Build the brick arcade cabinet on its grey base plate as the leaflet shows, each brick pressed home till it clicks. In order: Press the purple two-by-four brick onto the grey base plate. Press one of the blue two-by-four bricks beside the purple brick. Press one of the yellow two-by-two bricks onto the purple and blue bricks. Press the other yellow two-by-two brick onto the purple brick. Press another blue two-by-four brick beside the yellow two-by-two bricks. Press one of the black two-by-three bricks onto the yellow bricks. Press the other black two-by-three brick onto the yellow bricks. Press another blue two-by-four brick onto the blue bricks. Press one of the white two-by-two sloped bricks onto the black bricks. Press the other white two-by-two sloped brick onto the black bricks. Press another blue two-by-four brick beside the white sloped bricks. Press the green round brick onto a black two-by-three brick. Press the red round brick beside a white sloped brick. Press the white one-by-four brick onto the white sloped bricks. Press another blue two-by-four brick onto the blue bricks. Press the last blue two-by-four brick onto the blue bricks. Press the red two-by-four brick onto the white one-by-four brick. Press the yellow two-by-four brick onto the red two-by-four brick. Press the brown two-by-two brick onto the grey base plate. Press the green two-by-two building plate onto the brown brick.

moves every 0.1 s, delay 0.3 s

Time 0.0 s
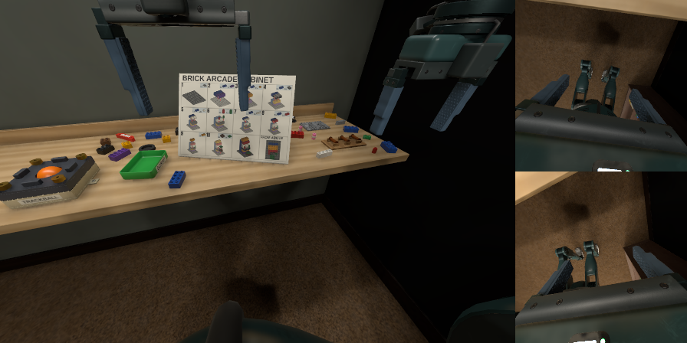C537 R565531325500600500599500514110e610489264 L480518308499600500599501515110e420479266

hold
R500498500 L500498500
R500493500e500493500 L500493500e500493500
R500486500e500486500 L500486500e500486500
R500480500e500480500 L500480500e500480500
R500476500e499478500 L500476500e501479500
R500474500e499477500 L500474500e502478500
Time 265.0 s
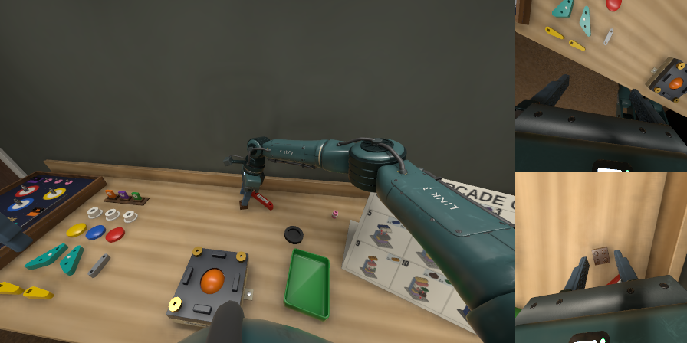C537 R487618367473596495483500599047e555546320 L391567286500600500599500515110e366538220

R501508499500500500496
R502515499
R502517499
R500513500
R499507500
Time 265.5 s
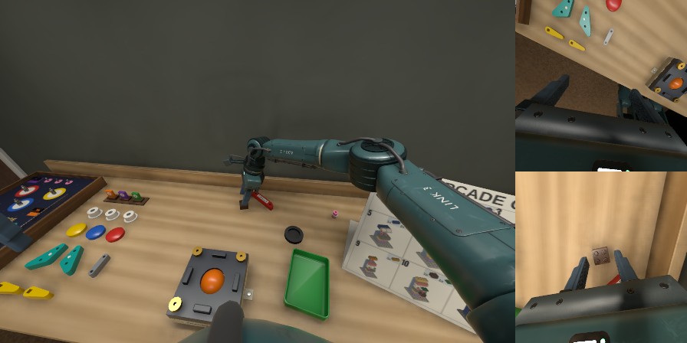C537 R487618367473596496483500599046e556547320 L391567286500600500599500515110e366538220

hold
hold
R500500500500500500477
hold
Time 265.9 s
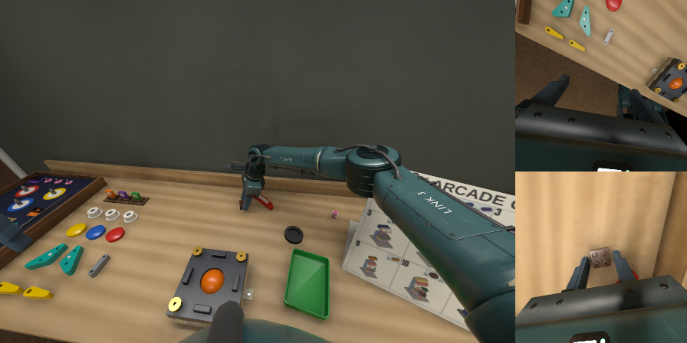C537 R488624367473596495483500599043e555550320 L391567286500600500599500515110e366538220

hold
hold
hold
hold
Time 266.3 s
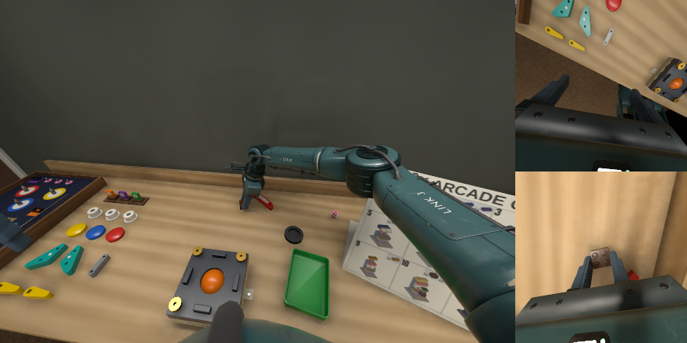C537 R488624367473596495483500599031e555550320 L391567286500600500599500515110e366538220

R501483500
R503465500
R510453500500502500500
R519453500500503500500
R531456500500503500500
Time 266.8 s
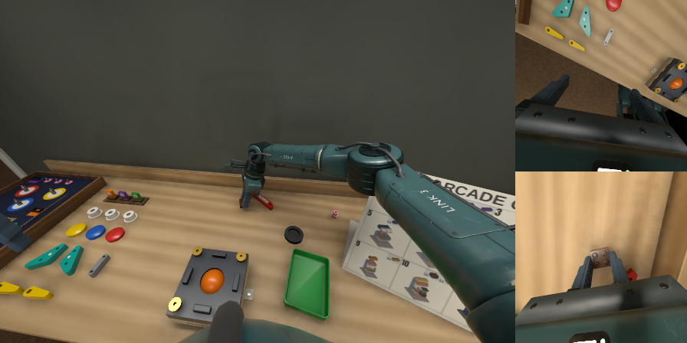C537 R488619367473596496483500599030e555549320 L391567286500600500599500515110e366538220

R539464500499502500500
R545470500499502500500
R549476500500502500500e539484489
R551479501500503500500
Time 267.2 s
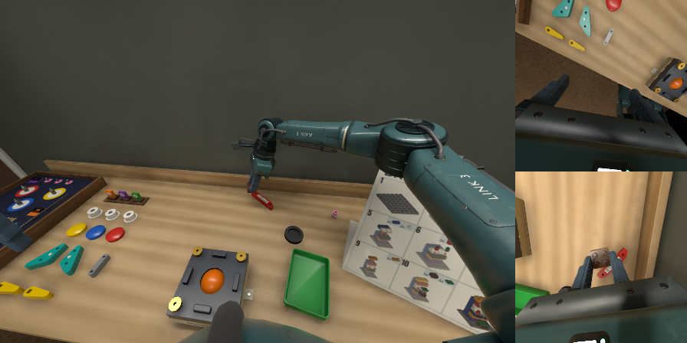C537 R497600367473596497487499599030e566537320 L391567286500600500599500515110e366538220

R551481501499503500500
R552480501499503500500
R552480500500502500500
R551480499500502499500
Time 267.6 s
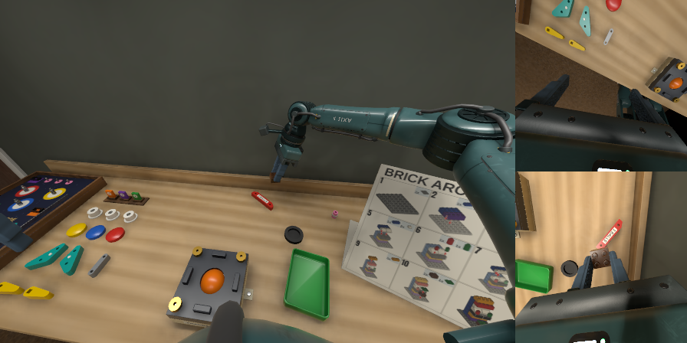C537 R518590367472596498491499600030e583531315 L391567286500600500599500515110e366538220

R551481498500503499500
R551481496500503500500
R551481493500503500500
R550481490
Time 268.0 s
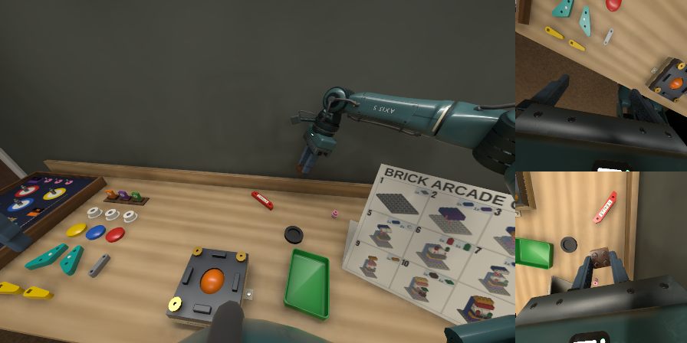C537 R540582367472596499494500600030e597528308 L391567286500600500599500515110e366538220

R550482487500502499500
R549482484500503500500
R548483482499503500500
R548483480499503500500e521499472
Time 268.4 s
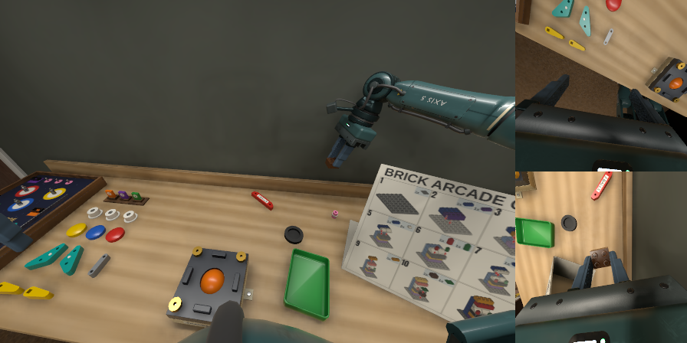C537 R561574364472596500498499600030e609527299 L391567286500600500599500515110e366538220

R548483479500503499500
R548483478500503499500
R547484478
R547483479500502500500
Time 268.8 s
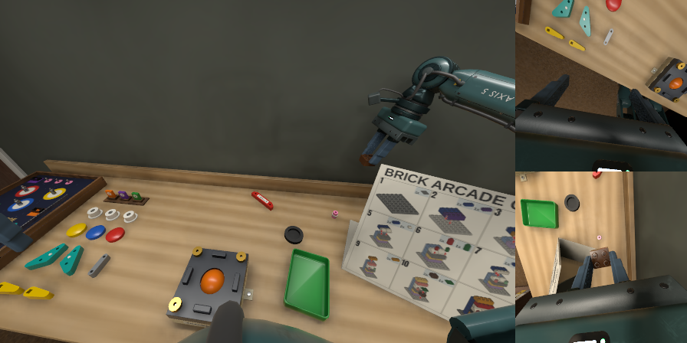C537 R582566356472596501503500600030e619528287 L391567286500600500599500515110e366538220

R547483479500503500500
R548485478500503500500
R548489478499503500500
R547500479499503499500
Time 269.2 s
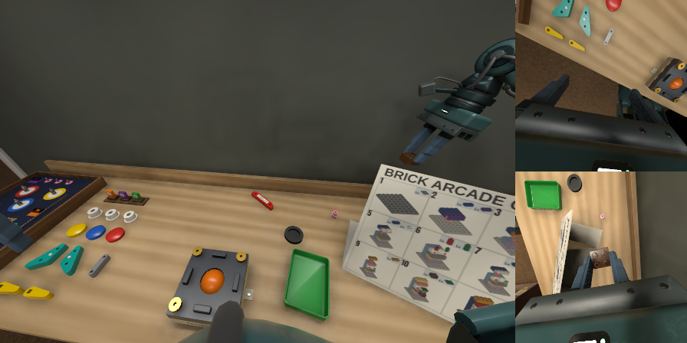C537 R602559347472596502506499600030e626530276 L391567286500600500599500515110e366538220

R542515481500502499500
R531532486500502500500
R520543492500503500500
R509542497
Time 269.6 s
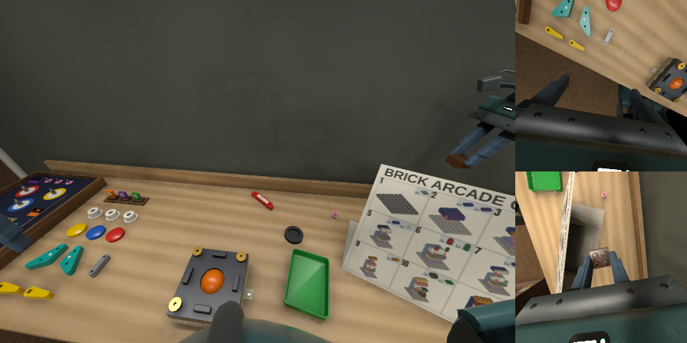C537 R622557338472596503510500599030e630533269 L391567286500600500599500515110e366538220

R502535499500502500500
R499519500
hold
R500500500
